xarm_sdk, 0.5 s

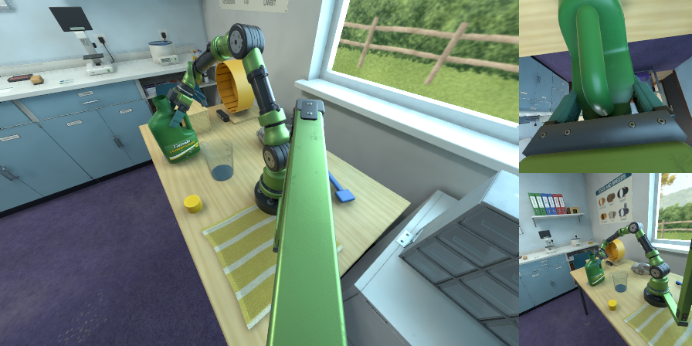R 473 -172 198, 47 51 -72, -75 66 -3, 80. Camera -6 420 549, 12 -70 -71, -99 -17 0
arm.set_servo_cartesian([472.7, -171.8, 197.5, -177.9, 43.7, -130.1])
arm.set_gripper_position(722)

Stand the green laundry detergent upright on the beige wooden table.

arm.set_servo_cartesian([472.6, -172.6, 191.2, -177.7, 44.1, -130.0])
arm.set_gripper_position(639)
